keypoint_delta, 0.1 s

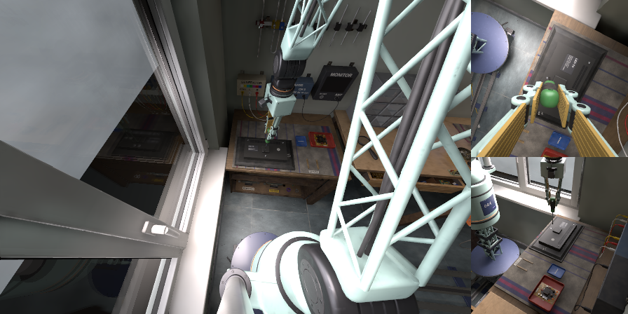R 176 608 540, 0 100 0, -20 0 98, 30. Camera 882, 0 84 54, 100 0 0

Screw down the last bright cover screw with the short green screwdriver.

R505503494501500530500500465
